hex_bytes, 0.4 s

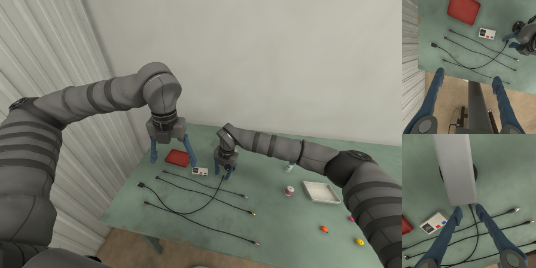R 108 578 401, 0 100 0, 84 0 -55, 35. L -93 355 301, 0 100 0, 99 0 -11, 124. Camera 618, 0 62 78, 100 0 0

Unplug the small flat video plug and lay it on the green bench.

7007FD4647FE7F07FF8338007FF8008008007FF000
